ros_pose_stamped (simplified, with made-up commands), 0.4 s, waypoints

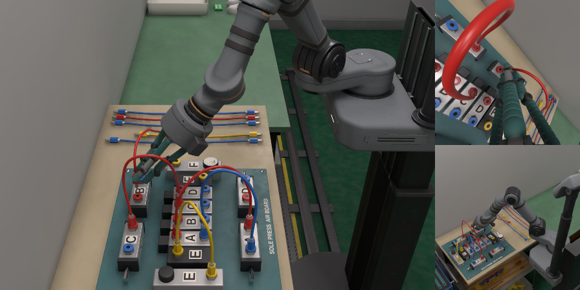R 624 298 114, 63 8 -77, 77 1 63, 19. Base. Camera 453 1197 853, 0 -81 -59, -100 0 1
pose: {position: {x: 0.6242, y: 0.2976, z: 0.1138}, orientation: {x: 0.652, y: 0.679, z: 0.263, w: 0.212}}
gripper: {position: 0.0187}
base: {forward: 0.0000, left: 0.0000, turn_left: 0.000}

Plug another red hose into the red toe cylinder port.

pose: {position: {x: 0.6235, y: 0.3016, z: 0.1006}, orientation: {x: 0.634, y: 0.701, z: 0.243, w: 0.217}}
gripper: {position: 0.0003}
